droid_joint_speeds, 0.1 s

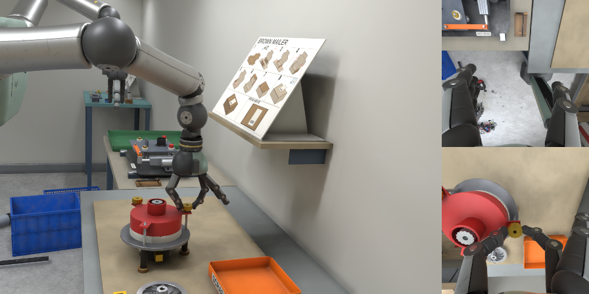R joints 102 35 -116 90 -71 9 138, 575 -230 155, 1 0 -100, 99 12 1, 20, tips 0 -20 145, 23 98 133, 0 18 146, -23 99 132. L joints -8 132 7 126 -60 30 -129, 398 391 323, 0 0 -100, 0 -100 0, 126, tips 0 76 145, 23 -74 147, 0 -74 147, -23 -74 147. Torso joints 837. Base. Camera 372 -1280 572, 25 94 -23, 97 -24 8

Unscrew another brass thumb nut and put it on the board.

[0.11, -0.07, -0.22, 0.00, 0.17, 0.11, -2.18, 0.96, 0.000, 0.013, -0.005, 0.000, -0.013, 0.012, 0.000, 0.000, 0.000, 0.000, -0.024, 0.019, -0.01, 0.00, 0.00, 0.00, 0.00, 0.00, 0.00, 0.00, 0.000, 0.000, 0.000, 0.000, 0.000, 0.000, 0.000, 0.000, 0.000, 0.000, 0.000, 0.000, 0.000, 0.000, 0.000, 0.00]
